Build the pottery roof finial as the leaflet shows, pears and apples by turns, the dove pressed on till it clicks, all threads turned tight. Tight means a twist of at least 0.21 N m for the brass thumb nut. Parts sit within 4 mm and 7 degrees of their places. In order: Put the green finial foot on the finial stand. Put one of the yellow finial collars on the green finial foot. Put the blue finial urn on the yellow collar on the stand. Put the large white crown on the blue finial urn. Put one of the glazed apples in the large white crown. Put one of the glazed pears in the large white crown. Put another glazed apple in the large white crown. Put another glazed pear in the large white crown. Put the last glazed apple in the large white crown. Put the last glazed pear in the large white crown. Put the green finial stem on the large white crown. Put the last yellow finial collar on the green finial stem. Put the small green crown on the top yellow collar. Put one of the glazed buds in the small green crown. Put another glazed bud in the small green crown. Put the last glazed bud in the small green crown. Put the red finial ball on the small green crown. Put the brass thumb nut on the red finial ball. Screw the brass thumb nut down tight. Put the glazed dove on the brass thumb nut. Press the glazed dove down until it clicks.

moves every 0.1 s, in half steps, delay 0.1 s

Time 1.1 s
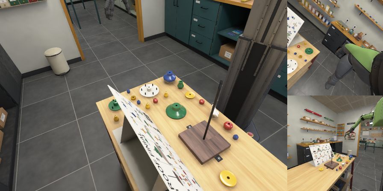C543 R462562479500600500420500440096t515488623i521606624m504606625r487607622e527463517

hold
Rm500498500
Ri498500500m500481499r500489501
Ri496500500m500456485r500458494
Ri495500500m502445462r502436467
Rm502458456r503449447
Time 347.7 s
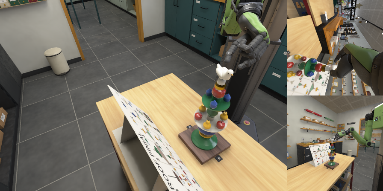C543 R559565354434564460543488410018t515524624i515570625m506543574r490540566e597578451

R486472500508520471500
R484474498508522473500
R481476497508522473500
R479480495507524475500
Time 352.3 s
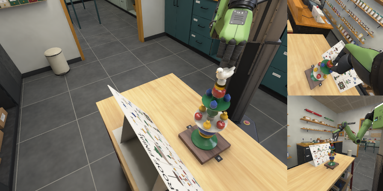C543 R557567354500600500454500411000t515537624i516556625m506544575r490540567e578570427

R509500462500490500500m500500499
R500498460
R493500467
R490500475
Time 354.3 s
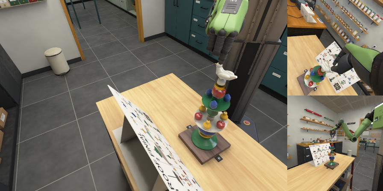C543 R547558348500600500444500417000t515537625i516556625m506544574r490540567e569563418

hold
hold
R509504493500494500500
R518510487500490500500
R518522487500490500500
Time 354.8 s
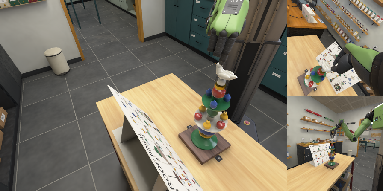C543 R548559347500600500446500416000t515537625i516556625m506544574r490540567e570563418

R513528490500492500500
R507526495
R504520499500498500500
R502516500
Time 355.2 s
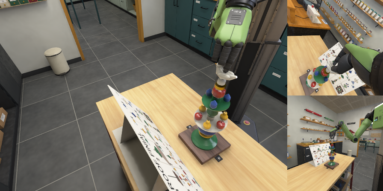C543 R550564346500600500450500414000t515537625i516556625m506544574r490540567e573565419

R500518500
R500522502
R500528502
Ri500501501
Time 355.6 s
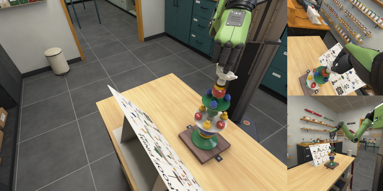C543 R550565346499600498450498413000t515537625i516556625m506544574r490540567e573565420

hold
Rt499501499
R500526500
R500524500t499502499
R500512500i499503501
R500500500t499503500
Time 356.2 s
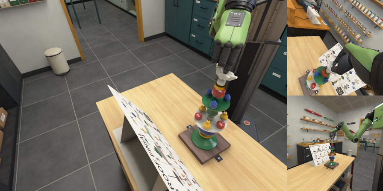C543 R550565345499600498450498413000t515536624i516555625m506544574r490540567e573566421

R498486498
R498474498502502500500
R496468503500504500500t500500501
R497472508500504500500t500499500i500499500
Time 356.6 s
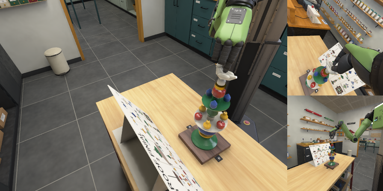C543 R550562345500600500450500414000t515539624i516557626m506544574r490540567e572564418

R497484507
R498494502
hold
hold
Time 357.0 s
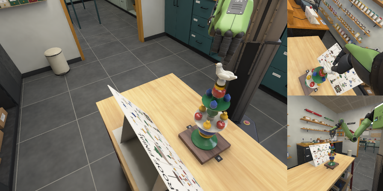C543 R549558346500600500448500415000t514538624i516557626m506544574r490540567e571563417

hold
hold
hold
R497500505500502500500t500492500i499508499
R493500511500506500500t500489500i499511499
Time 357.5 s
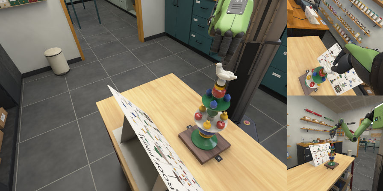C543 R549558347500600500448500415000t514536624i516558626m506544574r490540567e571563417

R492502517500506500500
R494506517500506500500t501494500
R496510513
R497514508500504500500
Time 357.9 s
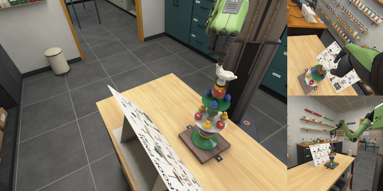C543 R548559350500600500444500417014t515527624i515567625m506544574r490540567e570564419

R497516505
R498518502
R500518500
R500518500
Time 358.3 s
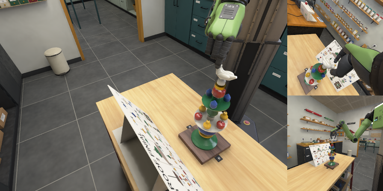C543 R547563351500600500443500418015t515526624i515567625m506544574r490540567e570565422

R500510500
hold
hold
Rt500505500i500496500
hold
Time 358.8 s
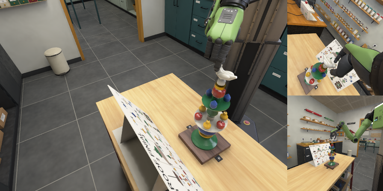C543 R547564351500600500443500418014t515526624i515567625m506544574r490540567e570566423

hold
Rt499504500i500496500
Ri500496500
Rt500503500
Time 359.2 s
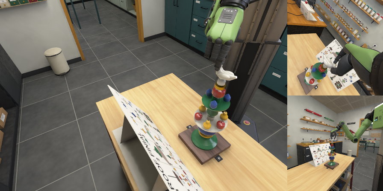C543 R547564351500600500443500418007t515532624i515563625m506543574r490540567e570566423

Rt500502499r500500499
Rt501508498i501492498m500500499r500500498
Rt501514495i502486495m500500497r500500497
Rt502516495i503484494r500500497
Rt502517494i503484494m500500497r500500497
Rt502516495m500500497r500500497
Rm500500497r500500497
Rm500500497r500500497
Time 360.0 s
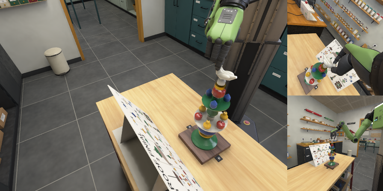C543 R547564351500600500443500418003t515534624i516560625m506544570r490540562e570566423

hold
R502498500m500500497r500501497
R502494500
R502492500
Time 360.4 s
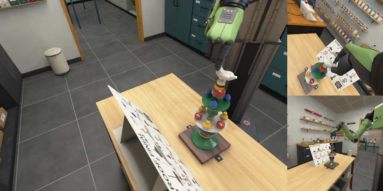C543 R547564351500600500443500418003t515534624i516560625m507544567r490541559e570566423

Rm500501497r500501499
R502494500
hold
Rr500501499
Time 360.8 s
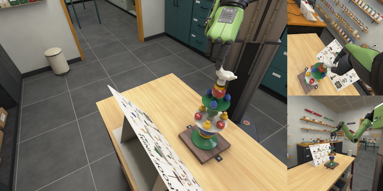C543 R547564351500600500443500418004t515534624i516560625m507545563r490542557e570566423

Rt501508498i501492498
R502496500t500501500i500500501r500499500
R502498500t500499500i500501500r500499501
Rt500498500i500503500
R500502500t500496499i500503499
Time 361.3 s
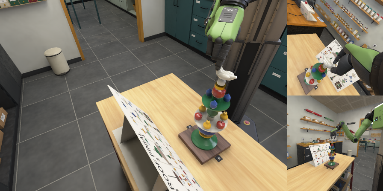C543 R547564351500600500443500418007t515532625i516562626m507545563r490542557e570566423

R500504500t500492500i500508500m500500502r500499502
R500494502t500491500i499508500m500500504r500499505
R500476502m500500506r500499506
R497464505498504500500t500496500i499503500m500500506r500499506
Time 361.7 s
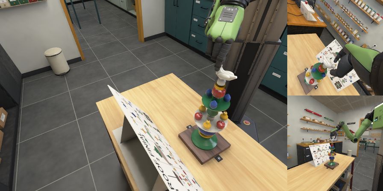C543 R547563351500600500443500418019t515524624i516570626m507545566r490541560e570566423

R493468509496508501500m500500506r500500504
R481486525494514501500m500499505r500500503
R466508547496524503500
R461530564500530500500
